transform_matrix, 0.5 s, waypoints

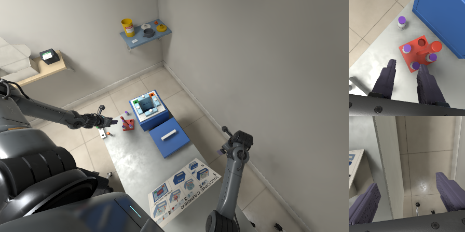R 520 -120 220, 1 3 -100, 97 -24 1, 94. L 220 605 166, 43 8 -90, 20 -98 0, 37. Base. Camera 208 37 1001, 34 26 -91, 61 -80 0
right matrix: 0.239 0.971 0.014 0.520 0.970 -0.239 0.031 -0.120 0.033 0.006 -0.999 0.220; gripper: 0.094
left matrix: 0.883 0.198 0.426 0.220 0.179 -0.980 0.084 0.605 0.434 0.002 -0.901 0.166; gripper: 0.037
base: 0.000 0.000 0.000

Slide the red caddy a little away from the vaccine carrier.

right matrix: 0.239 0.971 0.014 0.521 0.970 -0.239 0.030 -0.121 0.033 0.007 -0.999 0.220
left matrix: 0.873 0.276 0.403 0.250 0.251 -0.961 0.115 0.572 0.419 0.000 -0.908 0.205; gripper: 0.046
